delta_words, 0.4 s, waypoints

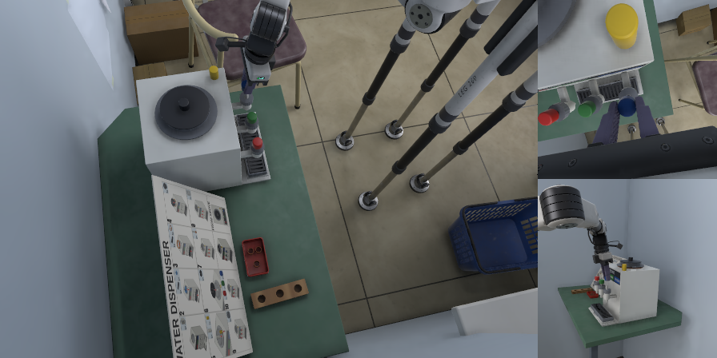R -13 891 594, -20 98 -4, -20 -1 98, 25. Base. Camera 1121, 5 94 35, 100 -5 0

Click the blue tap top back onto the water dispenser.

R down 3 tipaway 0 close 10 B501500500
